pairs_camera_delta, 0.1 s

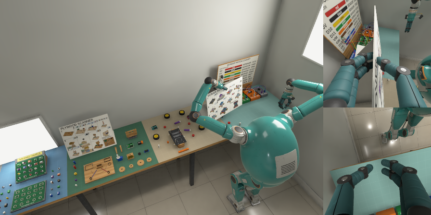R 1096 -4 1864, 0 89 46, -98 9 -16, 18, tips 0 -18 146, 12 17 146, -12 17 147. L 543 -168 1772, 74 16 66, 50 53 -69, 0, tips 0 5 145, 12 -11 145, -12 -7 145. Base. Camera 2305, -8 -75 -66

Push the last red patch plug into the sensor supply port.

R: position x=+0 y=+0 z=+0 rotation rx=+0.0 ry=+0.0 rz=+0.1 grip=-1 thumb thumb_x=+0 thumb_y=+0 thumb_z=+0 index index_x=+0 index_y=+0 index_z=+0 middle middle_x=+0 middle_y=+1 middle_z=+0 | L: position x=+48 y=-14 z=+10 rotation rx=+0.5 ry=+4.1 rz=+3.6 thumb thumb_x=+0 thumb_y=-27 thumb_z=-18 index index_x=+0 index_y=+20 index_z=-10 middle middle_x=+0 middle_y=+27 middle_z=-17
